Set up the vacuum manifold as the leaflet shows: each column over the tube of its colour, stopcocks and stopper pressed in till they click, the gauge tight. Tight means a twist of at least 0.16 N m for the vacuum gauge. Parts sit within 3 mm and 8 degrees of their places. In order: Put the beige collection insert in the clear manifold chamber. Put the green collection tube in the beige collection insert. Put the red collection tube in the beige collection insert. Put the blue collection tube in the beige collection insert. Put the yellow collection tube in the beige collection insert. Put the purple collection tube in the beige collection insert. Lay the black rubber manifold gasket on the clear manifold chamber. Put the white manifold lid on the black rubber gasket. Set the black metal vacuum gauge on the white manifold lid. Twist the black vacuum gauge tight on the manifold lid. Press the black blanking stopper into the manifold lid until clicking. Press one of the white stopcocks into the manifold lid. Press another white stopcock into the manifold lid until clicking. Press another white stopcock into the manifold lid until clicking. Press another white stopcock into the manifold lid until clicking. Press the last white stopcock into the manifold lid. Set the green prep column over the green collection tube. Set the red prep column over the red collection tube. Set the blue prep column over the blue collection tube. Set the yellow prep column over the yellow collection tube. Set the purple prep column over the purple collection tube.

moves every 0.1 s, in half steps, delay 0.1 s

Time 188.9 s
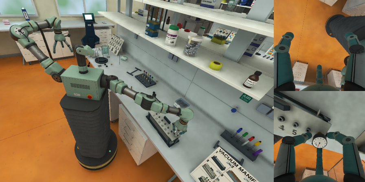C540 R600713380500600500543500410048t500468646i528516646m473516647e532649396 L334632535500600500600500491142t500582647i571459647m429459647e298583476

Rt500504500i496498500m504497500
Rt500500501i499499499m502499499
Rt500505498i493496497m508496497
Rt500512496i485491494m516491493
Rt500518492i477487489m523487488
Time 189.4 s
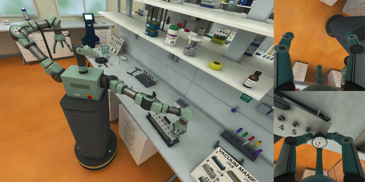C540 R600713380500600500543500410038t500473646i524513645m477513646e532649396 L334632535500600500600500491142t500582647i571459647m429459647e298583476

Ri477487489m524487488
Ri478488489
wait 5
R496494503
hold
hold
